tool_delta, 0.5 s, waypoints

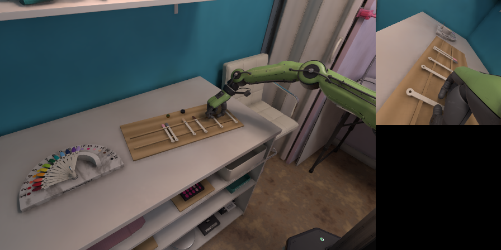R 160 638 830, -1 100 -3, -94 -2 -34, 6, tips 18 32 106, 18 62 108, 7 43 74, -10 40 66. Base. Camera 659, 3 64 77, 100 -4 0

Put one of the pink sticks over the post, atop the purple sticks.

R500501511500499500501t500500500i500500500m500500500r500500499 B500500501
